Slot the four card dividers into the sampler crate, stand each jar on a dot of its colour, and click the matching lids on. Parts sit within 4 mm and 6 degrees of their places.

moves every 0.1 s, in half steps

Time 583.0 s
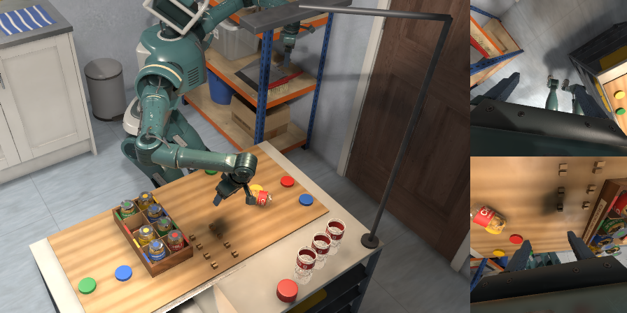C542 R499787522470591527433500426072e442740524 L560761704500600500482500402110e515717762

R587518571512456515500e625504521
R587524571511458517500e629494534
R585528565508462516500e627488546
R579532561507466514500e622494556
R567530550505472513500e605500560
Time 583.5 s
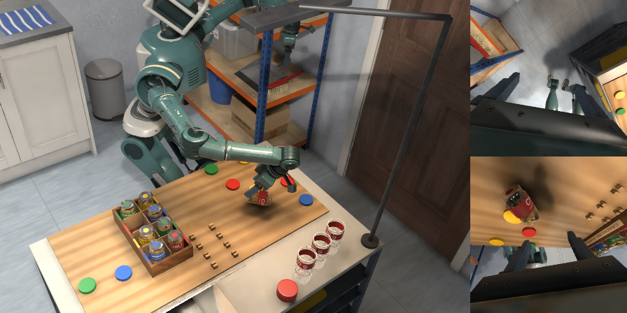C542 R521794540447583520464500407072e475739535 L560761704500600500482500402110e515718762

R553526540503478509500e584506555
R535520526502486506500e553504540
R521514516501492504500e534502528
hold
hold
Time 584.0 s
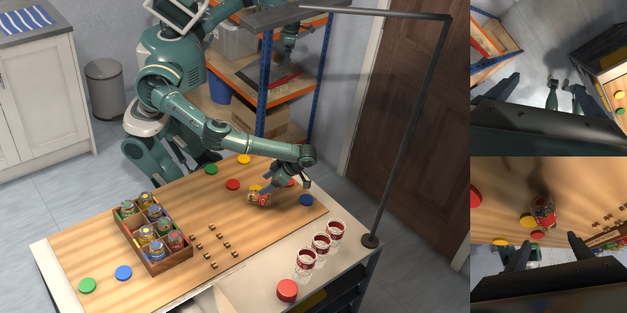C542 R529798547440579515476500403072e489740545 L560761704500600500482500402110e515717762

hold
R500500500
R500502500500500500494
R500516500501500502500
R498534501
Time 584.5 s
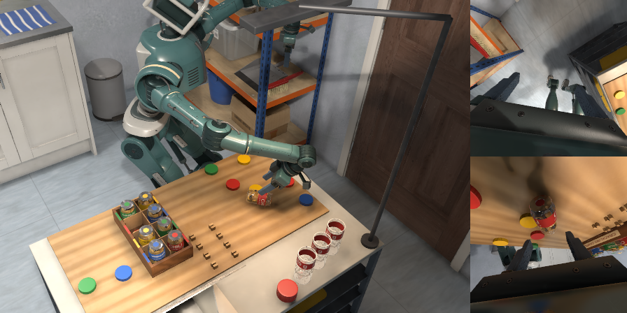C542 R529800546440579515476500403066e489741545 L560761704500600500482500402110e515717762

R496546499501500504500
R496550499501498504500
R498546501499498504500
R500534500
R500528500
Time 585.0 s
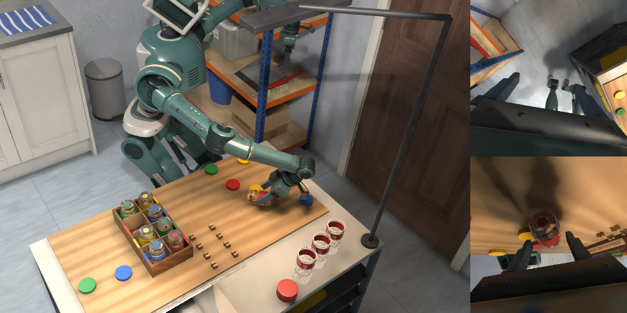C542 R528811546437576515477500403066e491747548 L560761704500600500482500402110e515717762

R500528500
R500524500
R500520500500500500481
R500512500
hold
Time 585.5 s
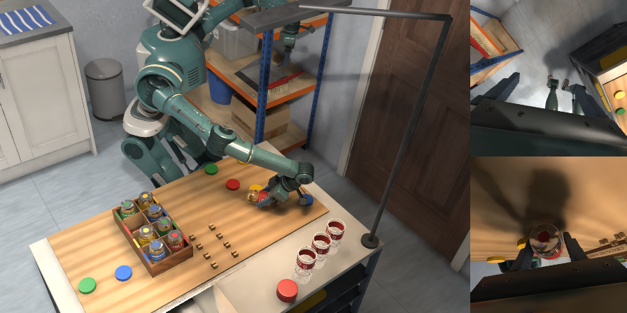C542 R528817546437576515477500403052e492750550 L560761704500600500482500402110e515717762

hold
R500496500
R500480500500500494500
R501460497497502486500
R502452495492502471500
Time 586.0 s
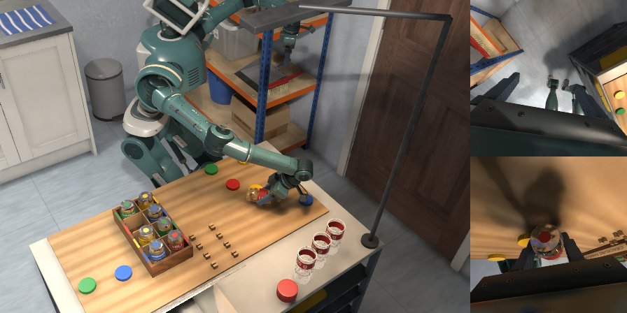C542 R528813546441580514477500403050e489747546 L560761704500600500482500402110e515717762

R504456492489500457500
R504464492487500447500
R504472492487500445500
R504478494487500445500
R504480494487500445500
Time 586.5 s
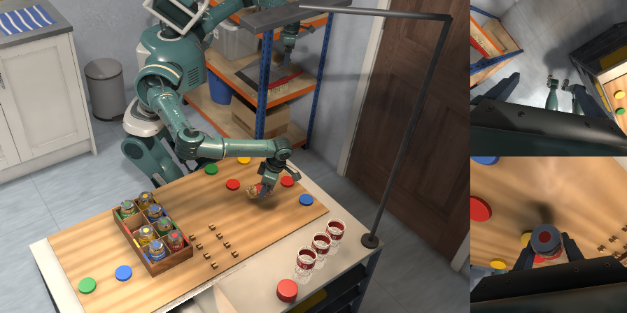C542 R529804544482598503476499403050e466738530 L560761704500600500482500402110e515717762

R504486492487500445500
R504490492486498443500
R502496493487498445500
R502498493487500445500
R503502490487500445500
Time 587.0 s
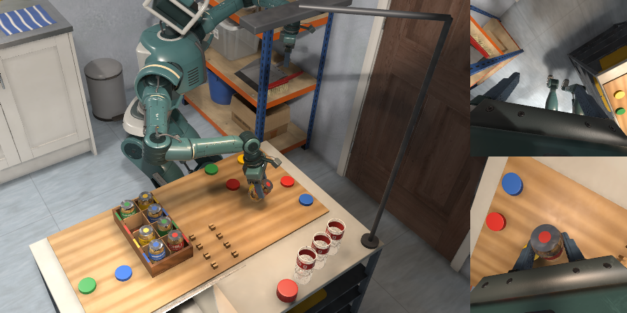C542 R530802542533594491476499403050e442739524 L560761704500600500482500402110e515717762

R503504490487500445500
R501506491487500447500
R500506494486500450500
R501504496490498459500
R501504497492498473500
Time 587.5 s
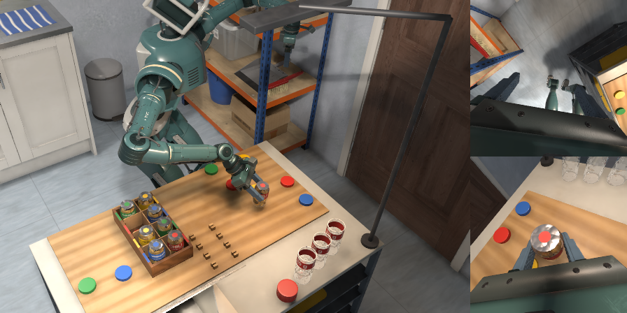C542 R530803541570569483476500403050e426739525 L560761704500600500482500402110e515717762

R501502497497500486500
hold
hold
hold
R499510498
R500520500
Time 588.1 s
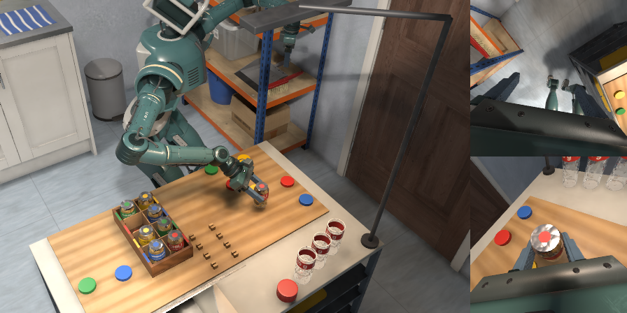C542 R531804540574564482476500403050e425739525 L560761704500600500482500402110e515717762

R500524500
R500520500
R500516500
R500512500500500500521
hold
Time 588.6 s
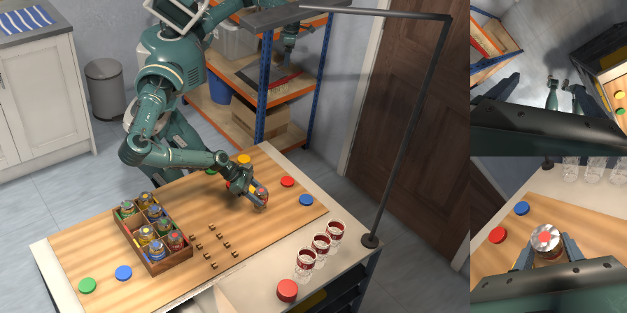C542 R531809540574564482476500403055e427740524 L560761704500600500482500402110e515717762

hold
hold
R499498498499500503500
R499490498503500514500
R497478499506500530500
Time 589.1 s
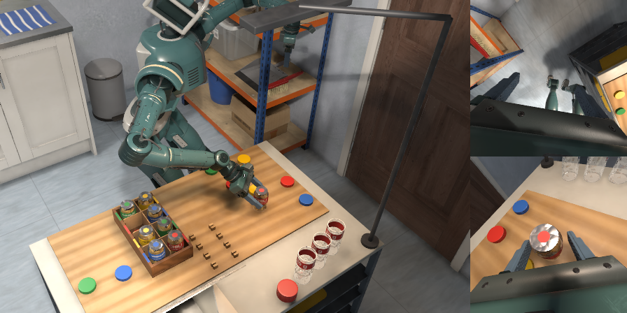C542 R530808540572567482476500403071e427740524 L560761704500600500482500402110e515717762

R496472499511500543500
R495470504514500550500
R494472506515500554500
R494472506516500556500e570484500 Le500502500
R491474505514500557500
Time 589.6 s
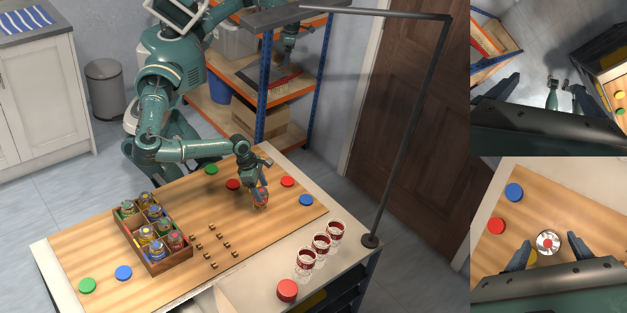C542 R529801540536593491476500403071e438738524 L560761704500600500482500402110e515717762

R492474503514500557500
R491480505513498547500
R495486504510500533500
R496492501504500518500
R498498501501500508500
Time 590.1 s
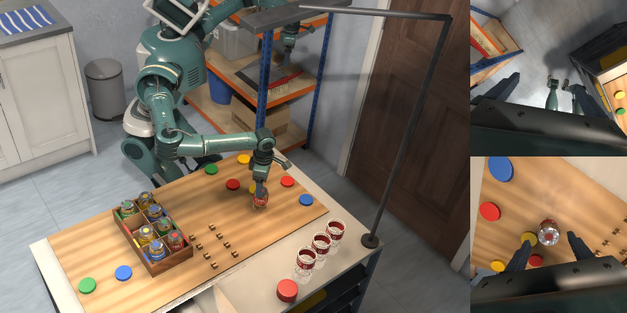C542 R528796541501600500477500403071e454735526 L560761704500600500482500402110e515718762

hold
hold
hold
hold
R502512499
R504526499
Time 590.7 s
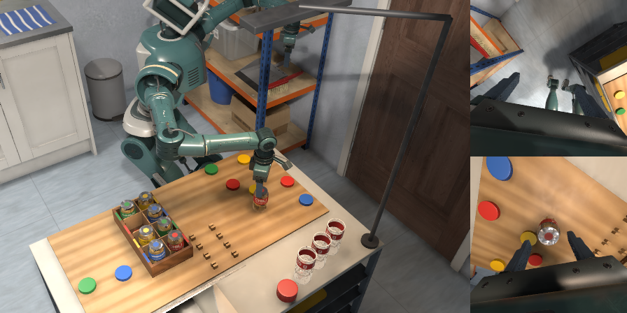C542 R528797541500600500477500403071e454735526 L560761704500600500482500402110e515718762

R504532499
R504528499
R502524499
R502518499500500500476
R500510500
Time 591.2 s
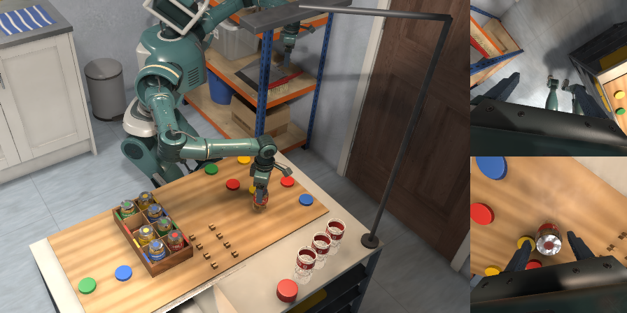C542 R528804541500600500477500403069e455737527 L560761704500600500482500402110e515718762

hold
hold
hold
hold
R500496500500500500497
R497480499
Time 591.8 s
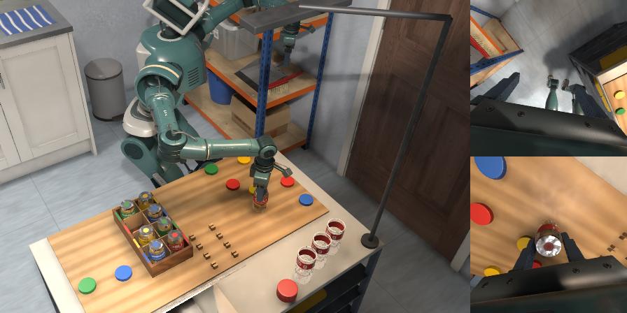C542 R528804541500600500477500403050e455737527 L560761704500600500482500402110e515718762

R492460496500504500500
R464444488500516500500
R432438478500528500500
R403450467502538499500
R384462461502546499500
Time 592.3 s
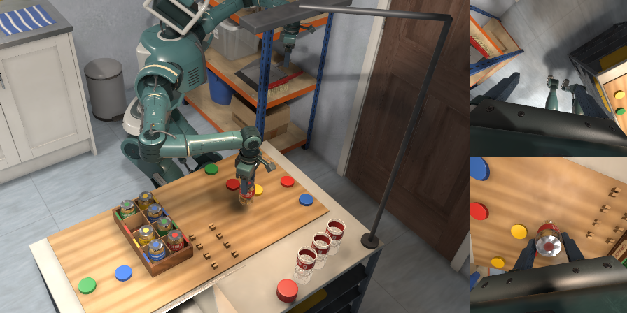C542 R513790535500600500455500410050e441736524 L560761704500600500482500402110e515718762

R377470459500550500500
R376472457501552502500
R379472459501550502500e386520526
R379470459500550500500e387528534
R377472459500550500500e398530541
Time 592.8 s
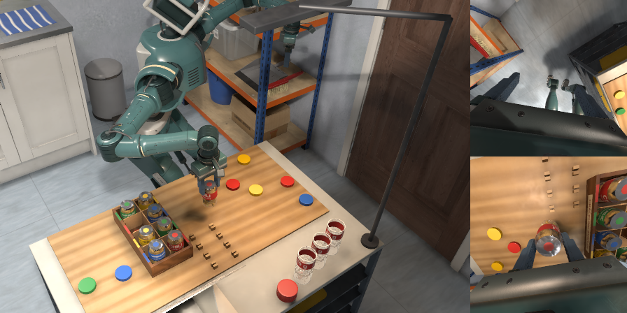C542 R481782524501600500420501440050e409741529 L560761704500600500482500402110e515718762

R376472457501552502500e402512548
R376472457501552502500e403480554
R377472459501550502500e406454564 Le500504500
R377470459501550502500e416440568
R381468458500550500500e431446567
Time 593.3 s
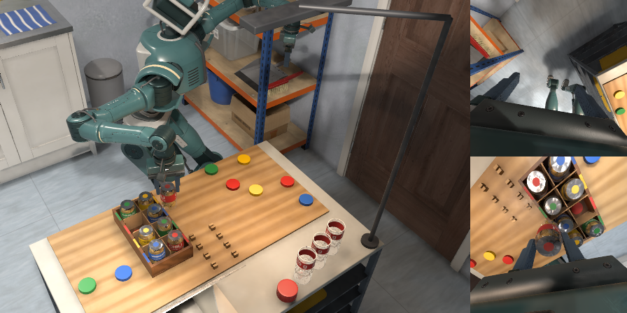C542 R448774513500600500402500482050e384735544 L560761704500600500482500402110e515718762

R381470458500548500500e442472563
R388476462500546500500e457492552
R411502471500536500500
R439528479501526502500
R468538488501512502500
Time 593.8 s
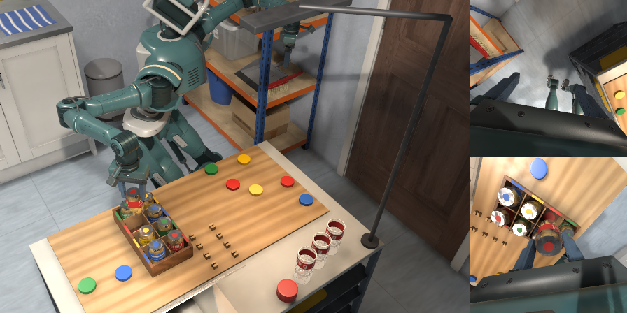C542 R425774505500600500401500516050e373732557 L560761704500600500482500402110e515718762

R490532495
R500520500
hold
R500502500
hold
hold
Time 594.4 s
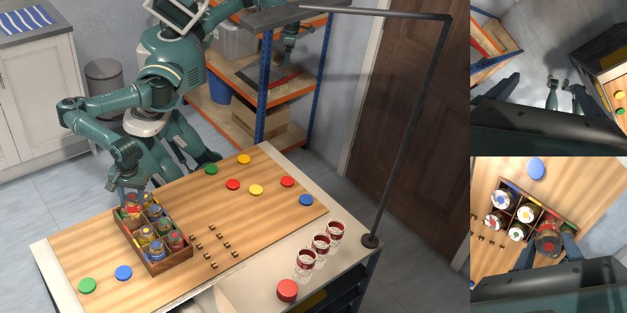C542 R424778504500600500401500515050e372733558 L560761704500600500482500402110e515718762

R502516499
R504534501
R504556501e498518501
R502568499e498522501
R499572498e498520501
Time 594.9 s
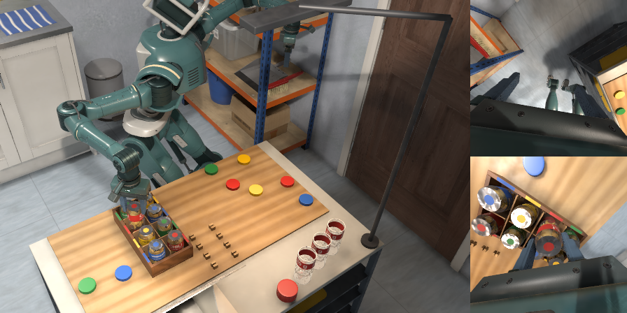C542 R425791504500600500401500515050e372736558 L560761704500600500482500402110e515718762

R500568500e498516501
R500552500e499510498
R500534500e499506498
R500522500e502508499
R500516500
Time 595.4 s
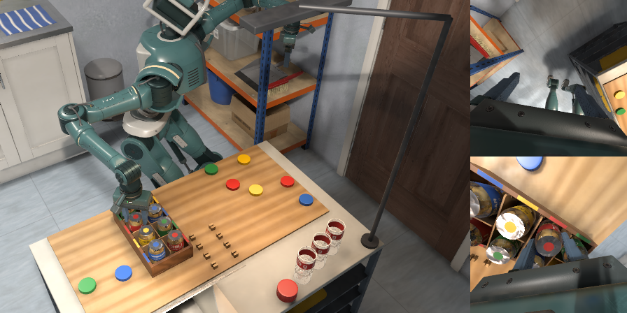C542 R425801504500600500401500515050e372739557 L560761704500600500482500402110e515718762

R500508500
R500506500500502500500
hold
hold
R498506501500500500512
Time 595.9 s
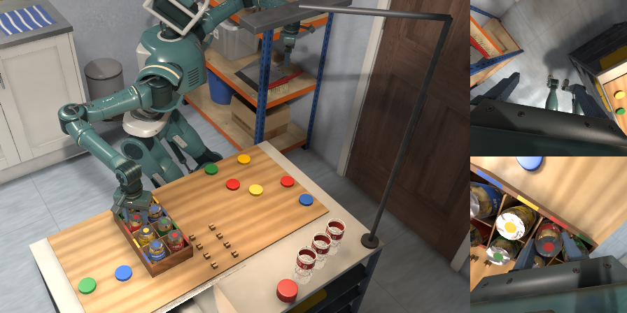C542 R425802504500600500401500516050e372739557 L560761704500600500482500402110e515718762

hold
hold
hold
R499498498
R499482498
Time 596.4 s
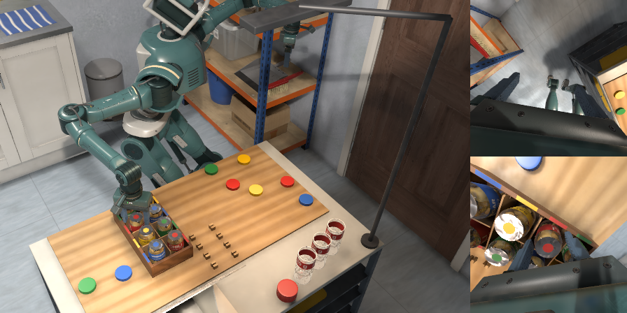C542 R425802504500600500401500516062e372739557 L560761704500600500482500402110e515718762

R503462501
R517442513500498500500
R540434522500494500510e509488488
R571458538500490500500e520494474
R597492550500486500500e527502463
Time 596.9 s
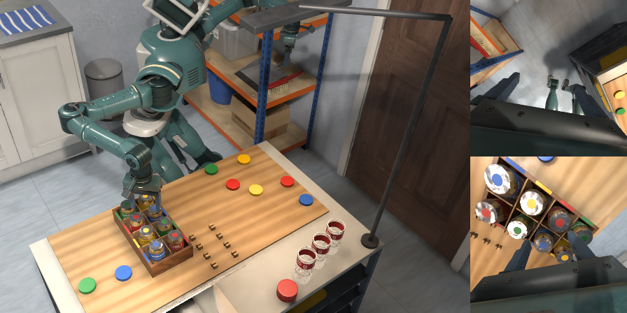C542 R436790510500600499401500511072e374736555 L560761704500600500482500402110e515718762

R608514559500486500500e538502452
R608516559502486499500e552504443
R609516561502486499500
R608514559500486500500
R608514559500484500500
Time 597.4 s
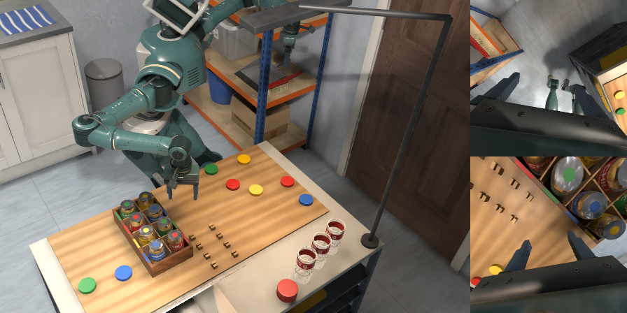C542 R464794526499600500400499498072e388736540 L560761704500600500482500402110e515717762

R608514559499484498500
R608514559499486498500
R608514559502486499500
R611514560502486499500
R609514561500484500500
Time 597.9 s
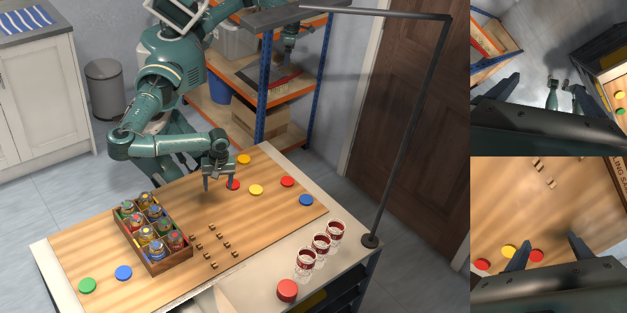C542 R493798542499600500401499484072e417737526 L560761704500600500482500402110e515717762

R609514561499484498500
R608514559499486498500
R606514558501486497500
R598516554502486499500e612506511
R576526541500490500500
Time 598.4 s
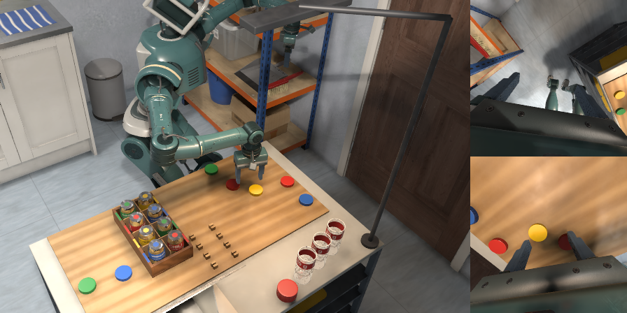C542 R520802557499600500404500471072e450740525 L560761704500600500482500402110e515718762

R553536528499494498500
R526538514
R508528504500498500500
R500514500
hold
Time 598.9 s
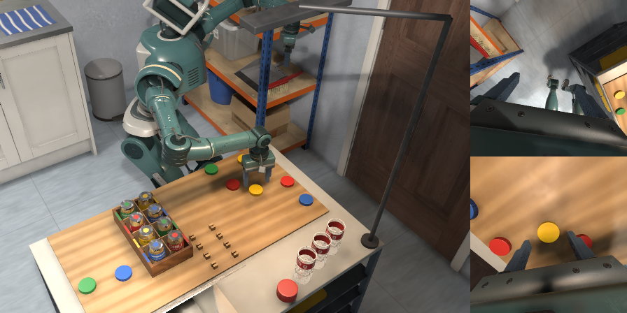C542 R525809560500600500405499469072e458742527 L560761704500600500482500402110e515718762

hold
hold
R500516500
R500532500
R500542500
R502540499
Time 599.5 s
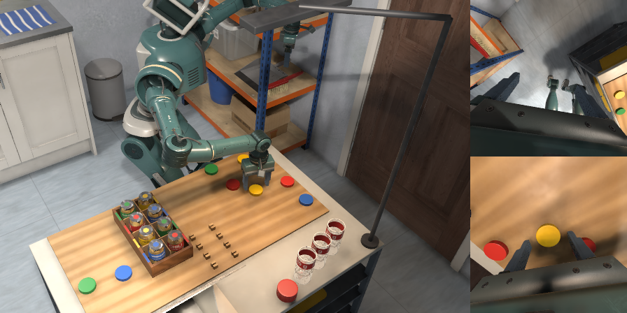C542 R525815560500600500405500469072e459744528 L560761704500600500482500402110e515718762

R500532500
R500524500499500498468
hold
R500504500500500500500
hold
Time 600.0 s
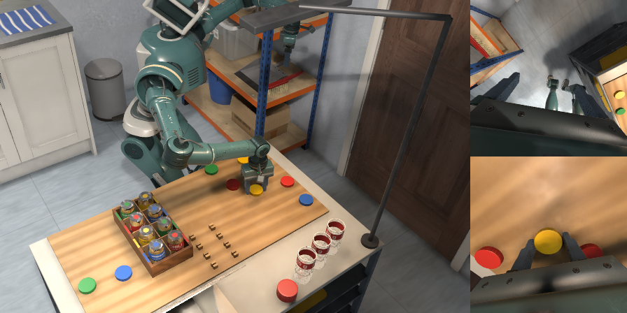C542 R525820560500600500405500469051e459746528 L560761704500600500482500402110e515718762

hold
hold
R500498500
R500484500
R494466496
R468456475500502500500
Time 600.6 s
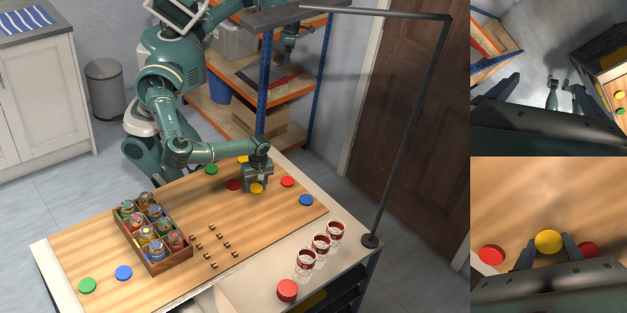C542 R524816560500600500405500469050e458745528 L560761704500600500482500402110e515718762

R441456453500506500500
R422460437500508500500
R414466431500506500500
R408468427501506502500
R405468426501508502500
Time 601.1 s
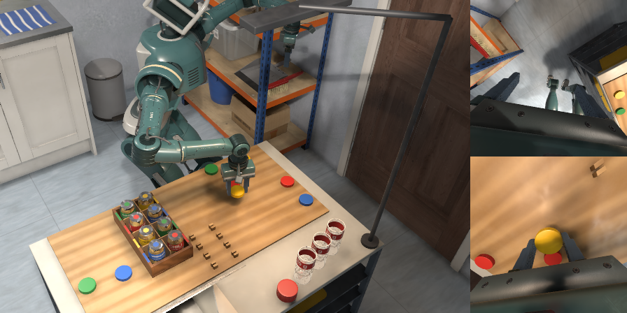C542 R505806544501600500403500475050e433739524 L560761704500600500482500402110e515718762

R408468427501508502500
R408468427500508500500
R408468427500508500500e401494527
R408468427498508501500e410500533
R408468427499508503500e421500535
